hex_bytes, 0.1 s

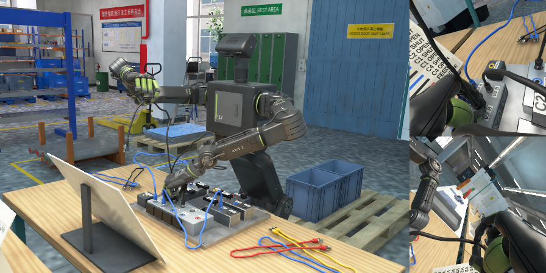R -180 182 1252, 25 82 -52, 67 -54 -52, 0, tips 18 35 107, 22 52 109, 6 45 63, -10 43 56, -22 42 51. L -94 534 1286, -6 97 23, 100 7 -1, 3, tips 17 -39 123, 24 -55 125, 5 -59 125, -11 -43 56, -22 -42 51. Base. Camera 612, 1 23 97, 100 -3 0

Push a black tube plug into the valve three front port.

800800800800800800FFF800800800800800800800800800800800800800800800800800800800800800FFF800800800800800800800800800800800800800800800800800800
